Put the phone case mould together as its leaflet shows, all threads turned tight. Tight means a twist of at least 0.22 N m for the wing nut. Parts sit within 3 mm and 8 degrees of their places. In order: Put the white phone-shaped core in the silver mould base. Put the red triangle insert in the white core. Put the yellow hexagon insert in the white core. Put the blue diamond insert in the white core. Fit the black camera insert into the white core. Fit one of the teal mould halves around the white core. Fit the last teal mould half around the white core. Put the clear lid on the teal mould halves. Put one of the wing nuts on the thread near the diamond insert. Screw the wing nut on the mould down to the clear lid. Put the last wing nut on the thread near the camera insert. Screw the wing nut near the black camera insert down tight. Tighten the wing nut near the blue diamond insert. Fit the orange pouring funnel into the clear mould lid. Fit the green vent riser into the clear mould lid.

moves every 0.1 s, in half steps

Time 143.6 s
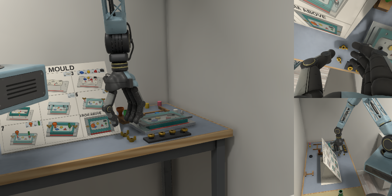C512 R473581553500600500578500562047t500464676i530534678m500534678r470534678e467410497

R501530502500512500500
R503540501500512500500
R503540501500510500500
R500534500
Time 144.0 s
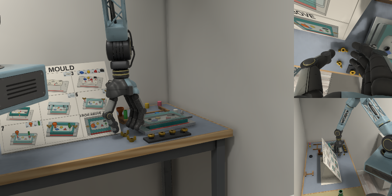C512 R473587553500600499582500557047t500463676i530534678m500534678r470534678e467415502

R500524500
R502514499
R500506500
hold
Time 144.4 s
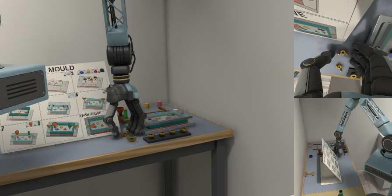C512 R474592553500600500583500555047t500463676i530534678m500534678r470534678e467418504

hold
hold
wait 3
Rt500504500i500497500m500496500r500497500
Rt500507500i500493500m500493500r500493500
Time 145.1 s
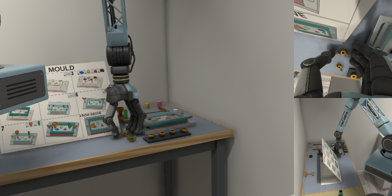C512 R473592553500600500583500556044t500465676i530533678m500532678r470533678e467418504

Rt500510500i500490500m500490500r500490500
Rt500505500i500495500m500495500r500495500
Rt500505500i500495500m500495500r500495500
Rt500502499i500499500m500498499r500499500
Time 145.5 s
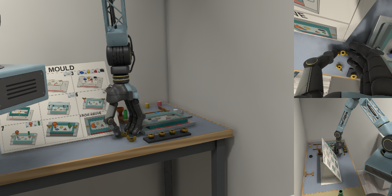C512 R473592553500600500583500556032t500471676i530525678m500527679r470525678e467418504

Rt500507498i500498499m500496499r500498499
Rt500511497i500496499m500493498r500497499
Rt500511497i500496499r500496499
Rt500510497i500496499m500490497r500496499
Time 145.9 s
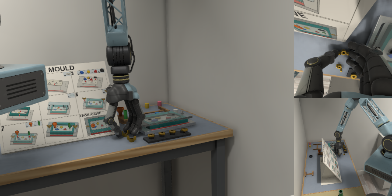C512 R473592553500600500583500556030t500475675i530522677m500528679r470522677e467418504

R500498500t500509497i500497499m500488497r500496499
R500494500
R501484502i500498500m500487497
R506474506
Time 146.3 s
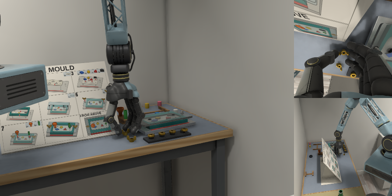C512 R473590553500600500583500556030t500475675i530519676m500528679r470519676e467417503

R514462517500504500500
R525454531500508500500
R539450549500510500500
R547452562500512500500
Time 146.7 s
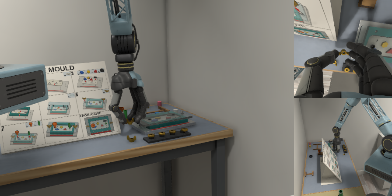C512 R478582559500600500585500552030t500475675i530518676m500528679r470519676e468414500

R548460564500512500500
R540474555500510500500
R529488538500506500500e517516504
R517500522
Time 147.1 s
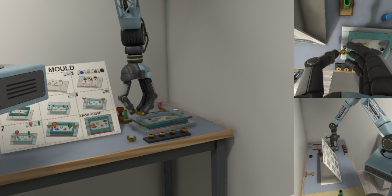C512 R486576570500600499589500546030t500475675i530518677m500528679r470519676e470416500

R508504509502502499500
hold
hold
hold
Rt500508498m500486496
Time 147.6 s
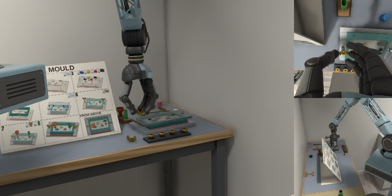C512 R487577571500600500589500545030t500475675i530518677m500528679r470519676e471417500

hold
hold
hold
R500502500
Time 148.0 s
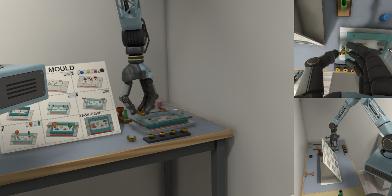C512 R487577571501600500589500545030t500475675i530518677m500528679r470519676e471417500

R498506501t500507498
R497512499
R497516499
R499516498t500506498
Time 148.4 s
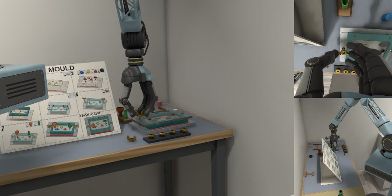C512 R487579571500600500589500545030t500475675i530518677m500528679r470519676e471418501

R500512500i500501500
R500506500m500487496
R500504500
Rt500507498m500487496
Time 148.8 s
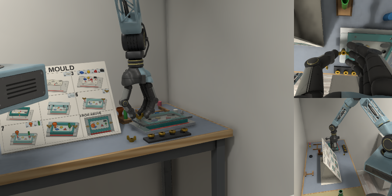C512 R487581571501600500589500545030t500475675i530519677m500528679r470519676e471419502

Rt500508498i500499500
Rt500509498m500486496
hold
Rt500508498
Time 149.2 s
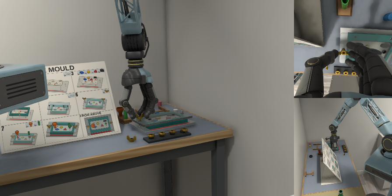C512 R487581571501600500589500545030t500475676i530518676m500528679r470519676e471419502

Rt500507498m500488497
Rt500506498i500501500m500489497r500500501
Rr500501501
Rt500505499m500490497
Rt500503499m500495499
Rt500501500i500499500m500500501r500499499
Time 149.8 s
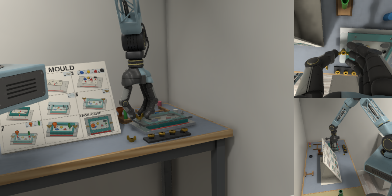C512 R487581571501600500589500545031t500474676i530519677m500528679r470519677e471419502

Rt500499500i500499500m500501500r500500499
Ri500501500r500501500
Rt500499500i500502500m500500499r500502500
Rt500499499i500503500m500501499r500503500
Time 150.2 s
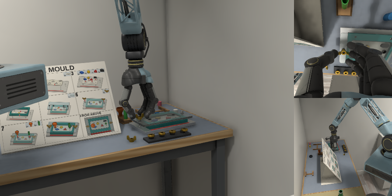C512 R487581571501600500589500545034t500473676i530519677m500530679r470520677e471419502

Rt500495499i500506500m500505499r500506500
Rt500492500i500510501m500506499r500510501
Rt500494500i500509501m500503499r500509501
Ri500507501m500499500
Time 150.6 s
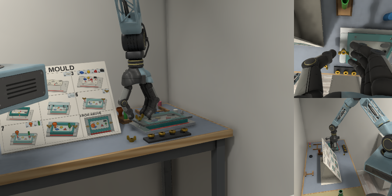C512 R487581571501600500589500545044t500467676i530528677m500535678r470528677e471419502

Rr500503501
Rr500502501
Rm500499500
hold
R507498496
R517498486
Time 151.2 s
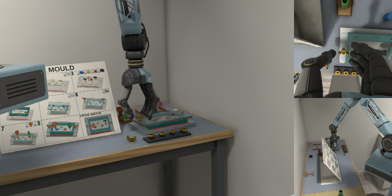C512 R487581571501600500589500545043t500466676i530531678m500533678r470532678e471419502

R527498483
R531500485
R527498497
R518498505
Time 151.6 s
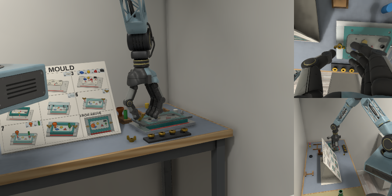C512 R492581568500600500589500545043t500466676i530531678m500533678r470532678e474419500

R506498510
hold
hold
hold
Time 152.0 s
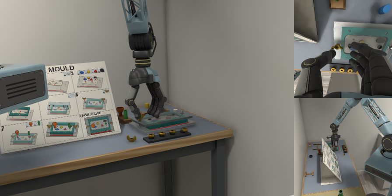C512 R493580570500600500589500545043t500466676i530532678m500533678r470532678e474420500

R500500500
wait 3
R484500515
R471502533
R477502550
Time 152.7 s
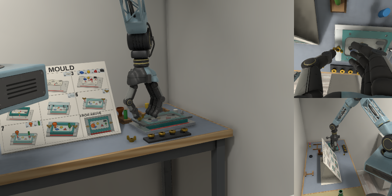C512 R491580572500600500589500545043t500466676i530532678m500533678r470532678e473421502

R502500556
R532500546
R552500526e529530498
R556500495
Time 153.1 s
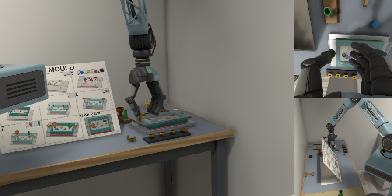C512 R493581581500600500589500545045t500464676i530532678m500533678r470532678e475426505

R552500469t500503500
R525500451
R499500443
R470500450
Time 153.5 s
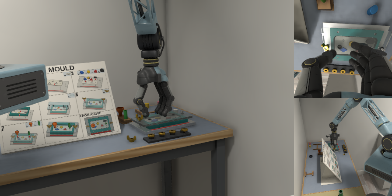C512 R501581575500600500589500545042t500467676i530532678m500533678r470532678e478424500

R453500468
R444502498
R447500525t500497501
R466500548t500496501
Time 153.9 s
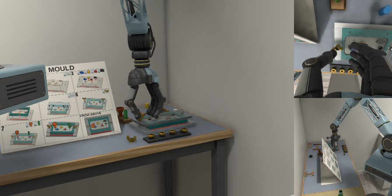C512 R491581571501600500589499545040t500469676i530532678m500533678r470532678e473420501

R492500558
R523502554t500497500e515534516
R545500537
R556500507t500501499
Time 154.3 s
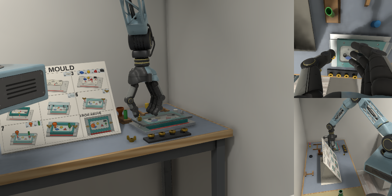C512 R494581581500600500589500545047t500462677i530532678m500533678r470532678e474426505

R554500480t500503499
R534500457t500504499
R514500444t500504499
R482500445
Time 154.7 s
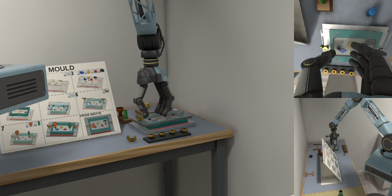C512 R501581576500600500589500545044t500466676i530532678m500533678r470532678e478425501

R458500460
R443502489
R443502515t500497501
R459502540
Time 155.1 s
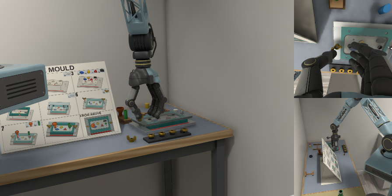C512 R492581571501600500589499545041t500469675i530532678m500533678r470532678e473420501

R481500555t500496501e495524525
R512500556t500497501
R538500544
R554500518
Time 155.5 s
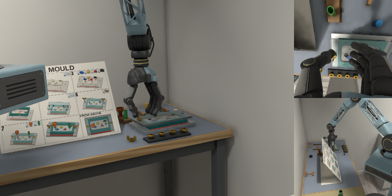C512 R493581580500600500589500545047t500463676i530532678m500533678r470532678e474426505

R556500490t500502500
R543500463t500503500
R523500447t500504500
R492502443
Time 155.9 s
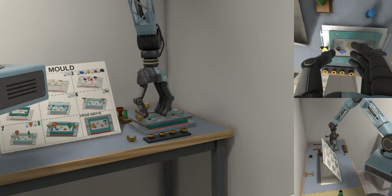C512 R501581575500600500589500545043t500466676i530532678m500533678r470532678e478426501

R465502453t500501500
R447500477t500499500
R442500506
R453500535t500497500
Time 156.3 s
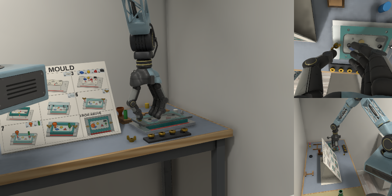C512 R493581570501600500589499545040t500469676i530532678m500533678r470532678e474421501

R471502552
R501500557t500497500e504528521
R528500551t500498500
R549500528
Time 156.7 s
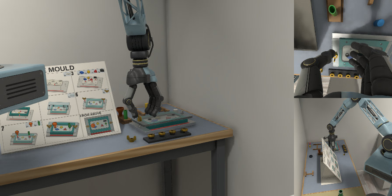C512 R492581580500600500589500545046t500463676i530532678m500533678r470532678e473425505

R558502501t500502499
R548500471t500503499
R532500453t500504499
R502500447
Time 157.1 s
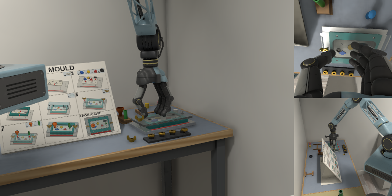C512 R501582577500600500589500545044t500465675i530532678m500533678r470532678e478426502

R476500451
R474500471
Rt500498501
hold
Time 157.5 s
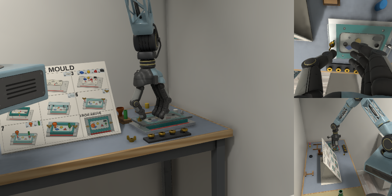C512 R498582570501600500589499545041t500468675i530532678m500533678r470532678e477422500

Rt500497501
R497500499t500497501
R497498499
R498494501t500496501
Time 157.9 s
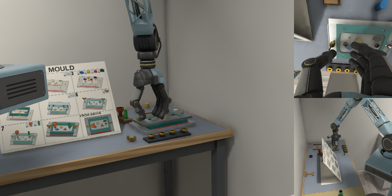C512 R498582570500600500589500545042t500467675i530532678m500533678r470532678e477422500

R497486499500498500500
R496478498500494500500t500496501
R496474493500484500500
R494478487499472498500t500499500e508484476
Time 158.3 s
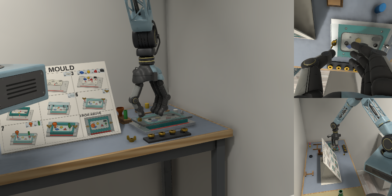C512 R497578570501600500587499550045t500464676i530532678m500533678r470532678e476420498

R490484478499458498500t500499500i500503501m500502500r500503500e512484474
R484490472497444499500e512484474
R482494469496434498500i500502500e510486475
R481498467496432498500
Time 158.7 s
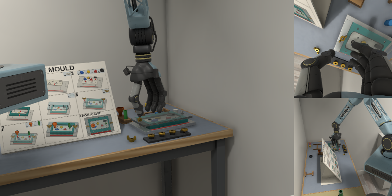C512 R495575565502600499568499573047t500464676i530534679m500534678r470534678e478416493

R482498469496432498500
R484496468496432498500
R481498467496432498500
R481500467494434499500
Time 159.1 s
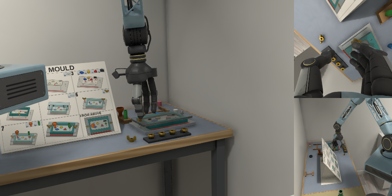C512 R491575559505600499526500597048t500463676i530534678m500534678r470535678e479414488

R479500468494434499500e516496478
R481502467494434499500
R483502466494432499500
R481500467493432500500
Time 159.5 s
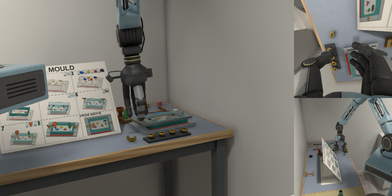C512 R487575551507600498473503596048t500463676i530534678m500534678r470535678e482412484

R482502469493432500500
R481506467492434498500
R484512468492434498500e513504487
R479516468492432498500e516508488
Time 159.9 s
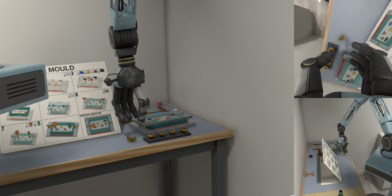C512 R483576545510600497432509573048t500463676i530534678m500534678r470535678e484412481

R482518469493436500500e515510490
R484516472493444500500
R487514480493456500500
R491510487496470500500
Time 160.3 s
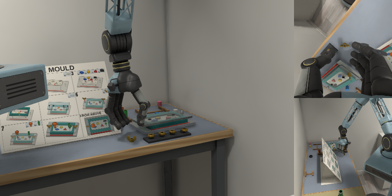C512 R480580539511599496409512540048t500463676i530534678m500534678r470535678e486414480

R495506492498482501500
hold
hold
hold
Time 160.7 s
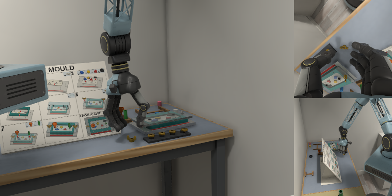C512 R480580538511599497406512532048t500463676i530534678m500534678r470535678e486414479

hold
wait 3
R502506499
R501514497
R501526497
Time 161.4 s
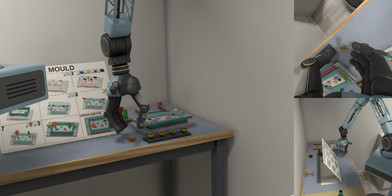C512 R480582538511599497406512532048t500463676i530534678m500534678r470535678e487415480

R501534497
R499534498
R499530498
R502520499
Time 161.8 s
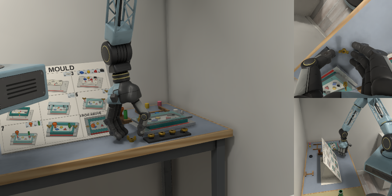C512 R480589537511599497406512533048t500463676i530534678m500534678r470535678e488419484

R500512500e506512506
R500506500e506508501
hold
hold
hold
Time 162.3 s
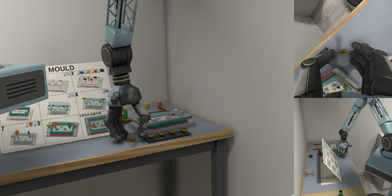C512 R480590537511599497406512533048t500463676i530534678m500534678r470535678e488420485

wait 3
Rt500505500i500497500m500496500r500496500
Rt500508500i500493500m500493500r500493500
Rt500511500i500490500m500490500r500490500
Rt500506500i500495500m500495500r500495500
Rt500505500i500495500m500494500r500495500
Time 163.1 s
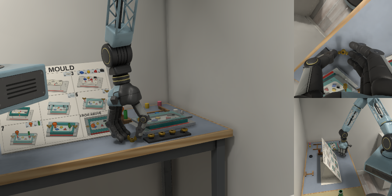C512 R480590537511599497406512532032t500471676i530527678m500527678r470527678e488420485

Rt500503499i500499500m500498500r500499500
Rt500507497i500497499m500496498r500497499
Rt500511496i500496499m500494498r500496499
Rt500511496r500496498
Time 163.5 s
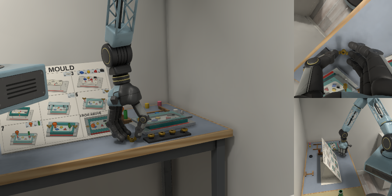C512 R480590537511599497406512532028t500475675i530523677m500526678r470523678e488420485

Rt500510497i500496499m500491498r500496499
R500498500m500490497r500497499
R500494500m500489497
R501486502t500505499r500499500
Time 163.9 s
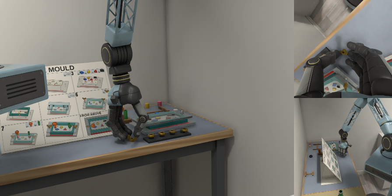C512 R480589538511599497406512532017t500481673i530520677m500522677r470519676e488420484

R503476505t500503500m500497500
R511464514t500493503i500503502m500504502r500503502
R523454525
R539454542500498500500t500493502r500503501
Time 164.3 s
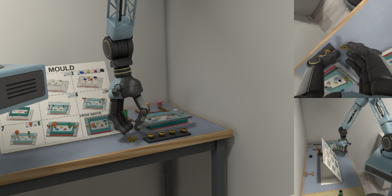C512 R482583540511599497406512532019t500479675i530522678m500521678r470521678e488416481

R553460556i500501500e521512482
R561472570e528528492
R569480574e528538503
R569486577e523540514
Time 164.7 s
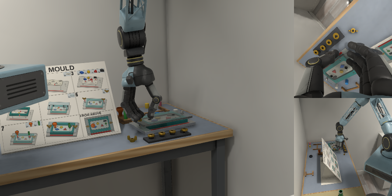C512 R494576553511599496406512532023t500476676i530522678m500522678r470523678e493421479

R569488577e521542518
R569488577e518546521
R571486578e518548524
R570486579e516550528
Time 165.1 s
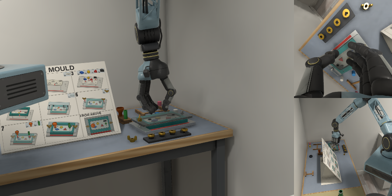C512 R508573569511599496406511532023t500476676i530522678m500522678r470523678e497430482

R569488577501498497500e512552533
R569492577
R567496576
R560504568502500499500
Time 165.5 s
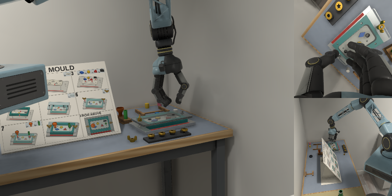C512 R522571584511599496406512531023t500476676i530522678m500522678r470523678e499442490

R547512555
R533516536
R517514520
R507508507
